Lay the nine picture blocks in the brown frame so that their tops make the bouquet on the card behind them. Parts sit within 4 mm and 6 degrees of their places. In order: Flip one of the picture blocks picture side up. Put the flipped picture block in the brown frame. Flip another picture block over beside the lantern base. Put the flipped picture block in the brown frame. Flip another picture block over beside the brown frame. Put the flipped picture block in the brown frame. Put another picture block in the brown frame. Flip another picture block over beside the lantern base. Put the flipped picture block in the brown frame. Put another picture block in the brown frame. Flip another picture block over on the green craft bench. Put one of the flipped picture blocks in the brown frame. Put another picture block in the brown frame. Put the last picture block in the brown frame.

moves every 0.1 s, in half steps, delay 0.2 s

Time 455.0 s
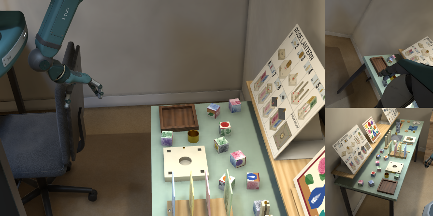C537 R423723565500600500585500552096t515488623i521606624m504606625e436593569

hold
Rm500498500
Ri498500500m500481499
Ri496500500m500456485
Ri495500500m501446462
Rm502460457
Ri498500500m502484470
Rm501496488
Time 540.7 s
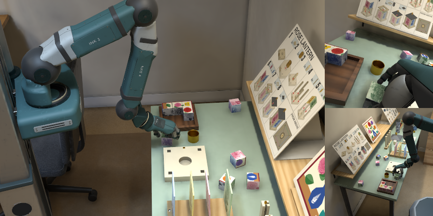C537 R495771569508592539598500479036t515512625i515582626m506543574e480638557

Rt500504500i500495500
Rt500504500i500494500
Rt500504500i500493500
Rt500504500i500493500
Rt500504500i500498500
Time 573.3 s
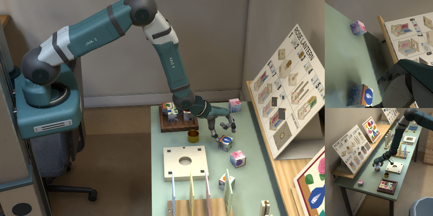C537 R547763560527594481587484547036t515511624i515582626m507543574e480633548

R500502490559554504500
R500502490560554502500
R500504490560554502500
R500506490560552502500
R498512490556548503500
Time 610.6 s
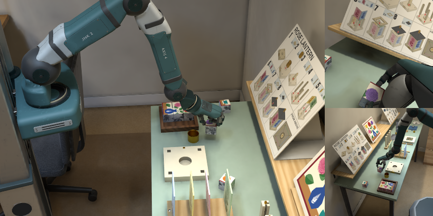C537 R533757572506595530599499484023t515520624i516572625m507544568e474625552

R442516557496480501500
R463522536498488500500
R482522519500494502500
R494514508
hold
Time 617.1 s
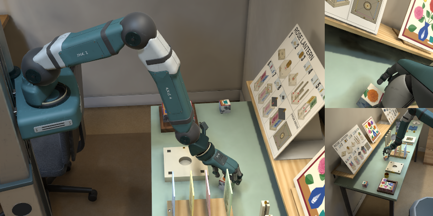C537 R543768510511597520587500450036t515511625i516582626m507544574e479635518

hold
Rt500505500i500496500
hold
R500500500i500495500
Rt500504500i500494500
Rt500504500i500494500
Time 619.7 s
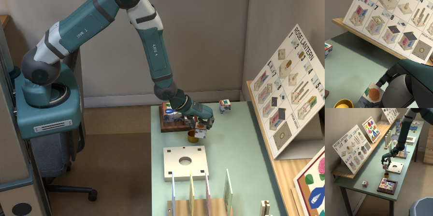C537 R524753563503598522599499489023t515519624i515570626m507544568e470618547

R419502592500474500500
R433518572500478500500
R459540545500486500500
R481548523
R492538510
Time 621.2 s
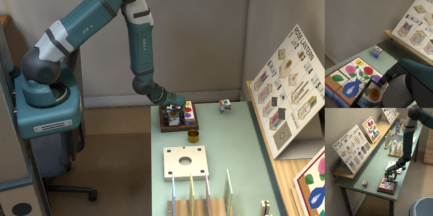C537 R501762591497597523599499516023t515519624i515570626m507544568e468624567

R501504504
R500508502502500500500
R500512500
R500514500
R500514500
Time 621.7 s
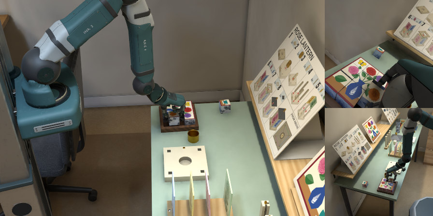C537 R501764592497597523598499518023t515519624i515570626m507544568e469625568

R500512500500500500500
R500510500
R500506500
hold
hold
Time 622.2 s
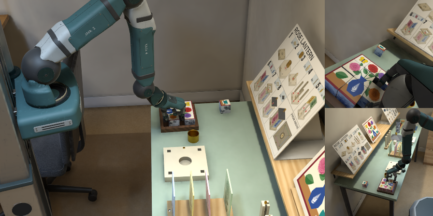C537 R501767592497597523598499518023t515519624i515570626m507544568e470629569

Rt500503500i501497499
Rt500501500i500499500
Rt500499500i500501500
Rt500497500i500503500
Rt500495500i500505500
Rt500494500i500509500m500500503
Rt500499500i500506500m500500504
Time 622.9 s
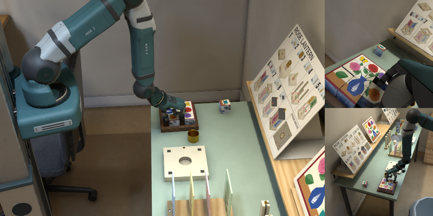C537 R501767592497597523598499518028t515515624i515574626m507544568e471629569

Rm500500504
R500498500m500500503
R500486500
R502470501i500502499
R518448506
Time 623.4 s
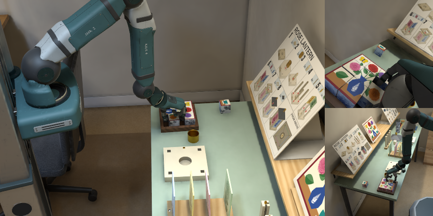C537 R501767592497597523598499518032t515514624i515579626m507544573e470629569

R539438515500502500500i500500499
R568450527502504500500i500499500m500500501
R593470537502504501500
R607482542502504501500i500500501
R608490539502504501500
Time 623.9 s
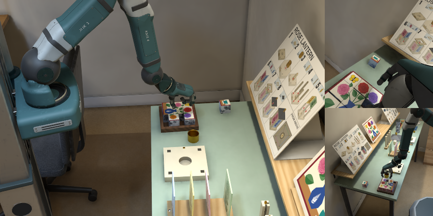C537 R512754597497597524599499516032t515514624i515579625m507544574e465619566

R608496538502506500500
R610500537502506500500
R601508533502504500500
R590516530502504500500
R563520522
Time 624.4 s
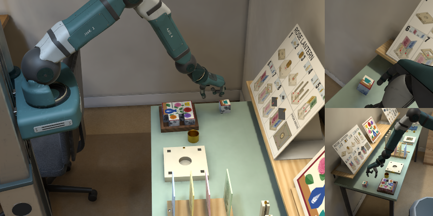C537 R542753608497597525599501511032t515514624i515579626m507544574e471627567

R534520512
R514512505
hold
R500502498
hold
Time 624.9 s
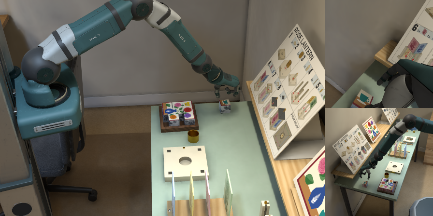C537 R553757612497597526600500510032t515514624i515579626m507544574e476639569

hold
hold
R499520504t500497500i500502500
R498540511
R499546513500498500500
R498540511
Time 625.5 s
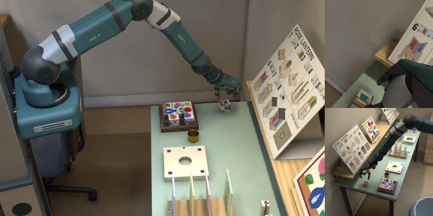C537 R553758612497596526600500510033t515514624i515580626m507544574e476640569

R498530509i500501500
R499520506
R500510502
R500502500
hold
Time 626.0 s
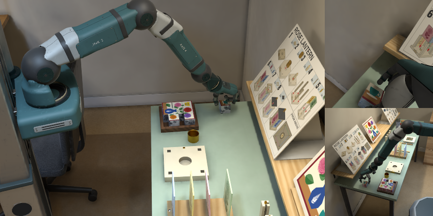C537 R553768615497596526599501511036t515512624i515582626m507544574e478648571

hold
Rt500505500i500495500
hold
Rt500505500i500495500
Rt500504500i500494500
Rt500504500i500494500
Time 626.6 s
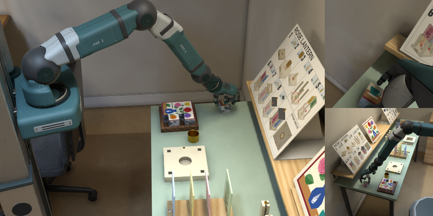C537 R553769615497596526599500511031t515515624i515578626m507544574e478649571

Rt500504500i500494500
Rt500504500i500494500
Rt500501499i500497499
R500500500502502500500t500503500i500495499m500500498
R500502498510510500500t500504499m500500497
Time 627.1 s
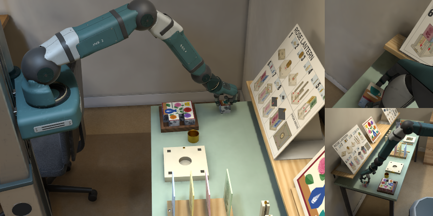C537 R553768615497596526599500511023t515519625i515571626m507544574e478649571

R499504496518520500500t501506499i501495499m500500497
R497504497521522501500m500500497
R497502497518520500500
R500502498510512500500t500504500m500500498
R500500498
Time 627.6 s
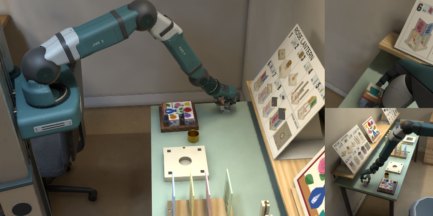C537 R553769615501593537600500499023t515519624i515570625m507544571e479649571

R500486498
R498468499500500500500
R485444496
R462430489498498500500
R430442476496496501500
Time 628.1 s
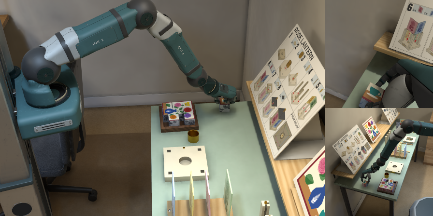C537 R553766615503591541600500494023t515519624i515570625m507544569e478646570

R403464466496494501500
R390478463496492499500
R388484461494492501500
R387488458494492501500
R387492458494494501500
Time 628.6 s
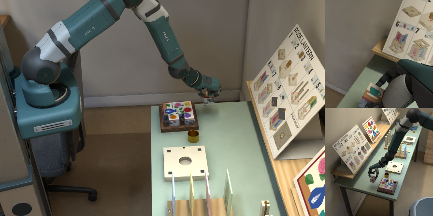C537 R533753607502592539600499498023t515519624i515570625m507544569e470626567

R386498456496494501500
R390502455496494501500
R395508456494494501500
R406518459494494501500
R436536472
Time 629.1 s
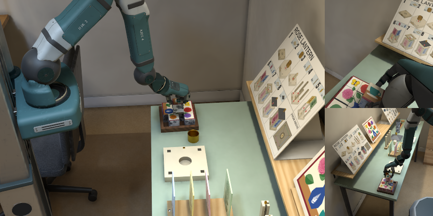C537 R500751593499594535600499504023t515519625i515570625m507544569e462616565

R469550489499498502500
R489546498
R498532500
R500516500
hold
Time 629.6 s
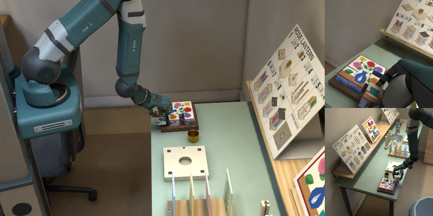C537 R488760588498594533600500507023t515519625i515570625m507544569e467624569

hold
hold
R507500502
R514500505
R518500506500502500500
R518500506
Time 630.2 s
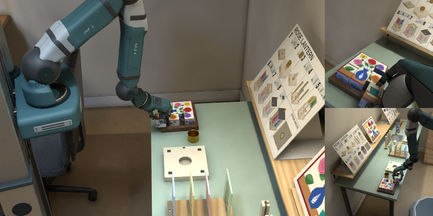C537 R489763588498594533600500507023t515519625i515570625m507544569e469626569

R518500506500502500500
R518500506
R518500506
R515500504
R514500505
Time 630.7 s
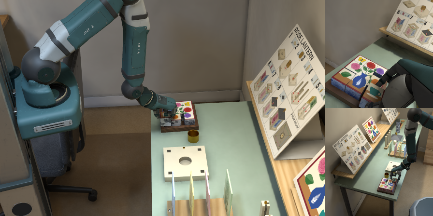C537 R494763590498594533600500506023t515519625i515570625m507544569e469626569

R509502504
R502506501
R498508500
R498506500
hold
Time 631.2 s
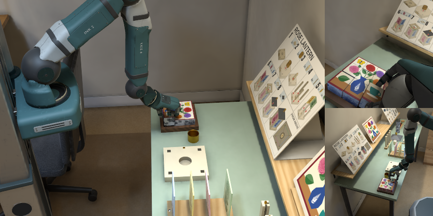C537 R496763591498594533600500506023t515519625i515570625m507544569e469627569

hold
Rt501503500i500498500
Rt500501500i500501500
Rt500498500i500502500
Rt500496500i500504500
Rt500491499i500512500m500500501
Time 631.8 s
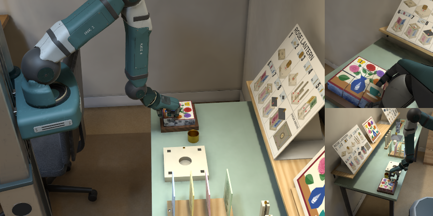C537 R496764591498594533600500506024t515518625i515570625m507544569e470627569

Rt500493499i500514500m500500503
Rt500497500i499513500m500500504
Rt500501500i499509500
R500494500m499500502
R500482500
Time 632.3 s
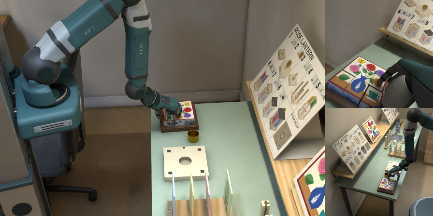C537 R496764591498594533600500506038t515510624i516582625m507544572e470627569

R500468500i500497500m500500501
R498458500i500495500
R498464500i500495500
R500482500
hold
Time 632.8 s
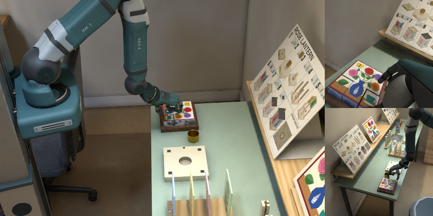C537 R496758591498594533600500506037t515512624i515585625m506544574e466621567

hold
hold
hold
R500492500t500497500i500502500
R500480498498498500500
R496458493490492502500t500498500
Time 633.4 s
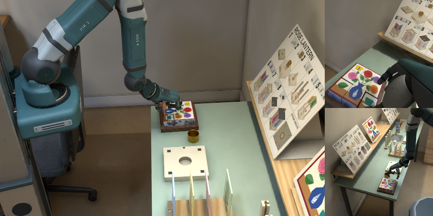C537 R496755591498594533600500506036t515512624i515582625m506544574e465619566

R493434487484486504500
R489414482479480505500
R487406481475478508500
R489416482479480507500
R493436489487486505500
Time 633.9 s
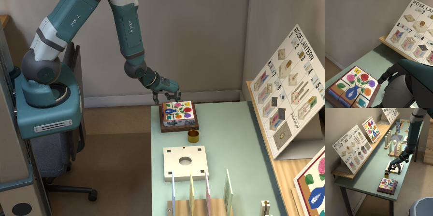C537 R495742588493597522599504515039t515509624i515584625m506544574e453605560

R497464497493494504500
R500488500
hold
hold
hold
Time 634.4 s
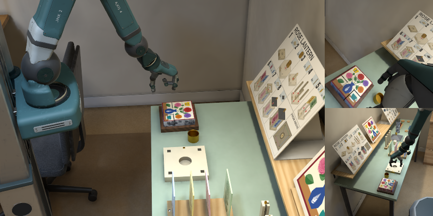C537 R493728585487599511596510525039t515509624i515584625m506544574e438594552

hold
hold
hold
hold
hold
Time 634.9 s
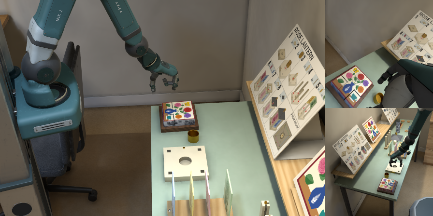C537 R493728585487599511596510525039t515509624i515584625m506544574e438594552

hold
hold
hold
hold
hold
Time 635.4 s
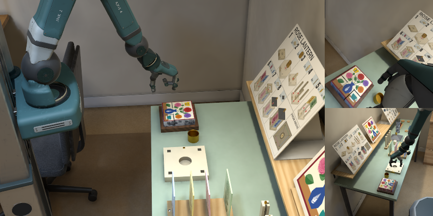C537 R493728585487599511596510525039t515509624i515584625m506544574e438594552

done
